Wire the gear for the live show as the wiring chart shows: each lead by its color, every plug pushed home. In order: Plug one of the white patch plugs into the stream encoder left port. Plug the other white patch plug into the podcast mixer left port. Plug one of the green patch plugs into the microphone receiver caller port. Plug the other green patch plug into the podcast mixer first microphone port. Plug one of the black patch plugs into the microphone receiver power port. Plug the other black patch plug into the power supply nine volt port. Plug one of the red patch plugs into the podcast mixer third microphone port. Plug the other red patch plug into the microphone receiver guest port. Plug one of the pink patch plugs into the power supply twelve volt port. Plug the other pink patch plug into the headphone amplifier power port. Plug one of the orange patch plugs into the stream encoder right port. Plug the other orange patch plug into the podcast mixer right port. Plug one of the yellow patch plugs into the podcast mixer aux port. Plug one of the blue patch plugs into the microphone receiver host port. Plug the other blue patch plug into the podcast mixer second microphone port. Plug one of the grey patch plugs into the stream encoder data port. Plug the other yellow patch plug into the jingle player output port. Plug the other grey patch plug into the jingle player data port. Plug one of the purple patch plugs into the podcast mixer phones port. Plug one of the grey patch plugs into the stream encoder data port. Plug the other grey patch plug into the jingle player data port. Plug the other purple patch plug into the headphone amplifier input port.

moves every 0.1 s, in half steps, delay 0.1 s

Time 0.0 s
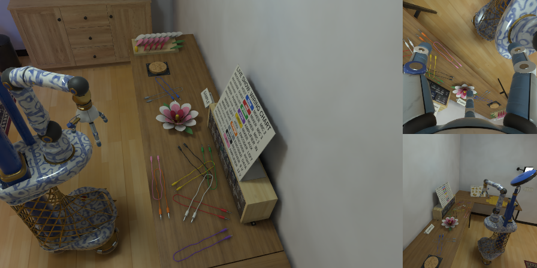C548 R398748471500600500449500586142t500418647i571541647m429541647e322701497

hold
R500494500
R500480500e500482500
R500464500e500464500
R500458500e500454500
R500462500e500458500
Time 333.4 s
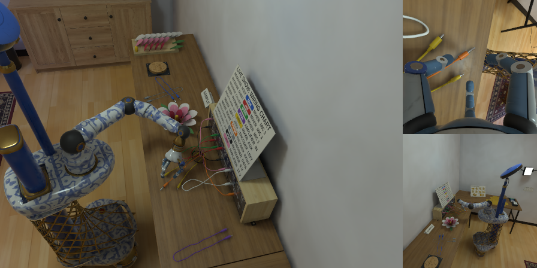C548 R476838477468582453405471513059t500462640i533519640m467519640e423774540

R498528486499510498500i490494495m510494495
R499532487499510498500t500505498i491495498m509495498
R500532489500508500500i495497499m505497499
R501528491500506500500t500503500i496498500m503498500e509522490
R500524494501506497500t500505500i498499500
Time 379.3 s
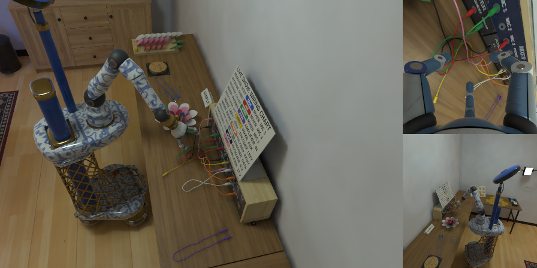C548 R499813528555583510556472422081t500451647i542524647m458524647e416703548

B500555500
B500551500
B500546500
B500542500
B500535500
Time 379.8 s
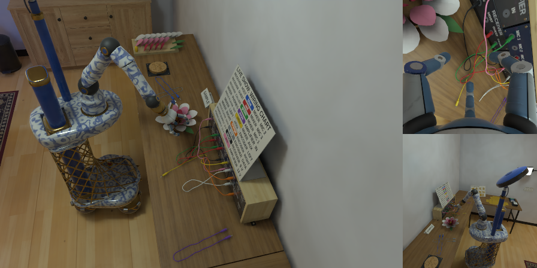C548 R486813550555583510556472422081t500451647i542524647m458524647e403703570

B500528500
B500519500
B500511500
hold
hold
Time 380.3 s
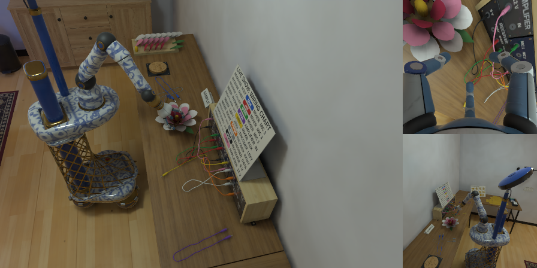C548 R483813556555583510556472422081t500451647i542524647m458524647e399703578

hold
hold
R497498519500506500500
R493498540500512500500
R488498566500520500500
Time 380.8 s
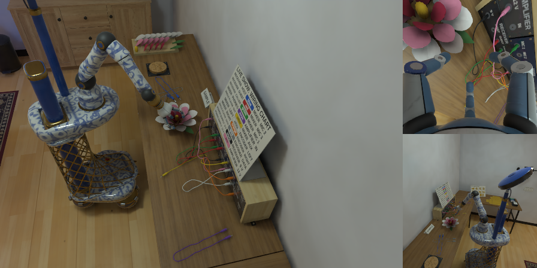C548 R482812559556583508553472420081t500451647i542524647m458524647e397701580

R485498584500524500500
R485496593500528500500
R483498594500528500500
R481504590500526500500e488494579
R483506588500526500500e490500606
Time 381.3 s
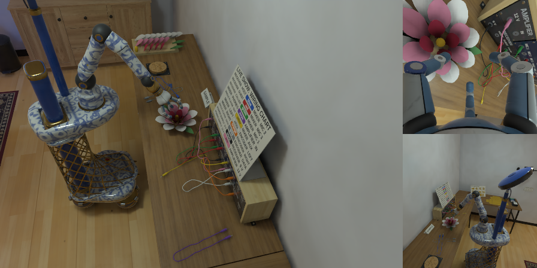C548 R478812581556583495533472410081t500451647i542524647m458524647e392697593

R483506594500528500500
R484504600500530500500
R484504602500532500500e473520611
R483508605500532500500
R483512605498532501500
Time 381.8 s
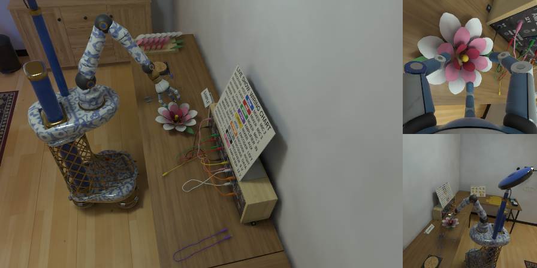C548 R473814609552583479505472404081t500451647i542524647m458524647e386701622

R481516605498530501500
R481518605500530500500
R482522603500530500500
R482524601500530500500
R482526603500530500500
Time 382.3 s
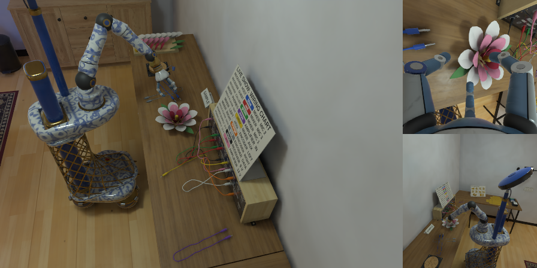C548 R469819633545583466481472406081t500451647i542524647m458524647e382711641

R484526600500530500500e493560570
R483530598500530500500e487574577
R482532601500530500500e483582574
R482532601500528500500e489590567
R489540583500526500500e502586551
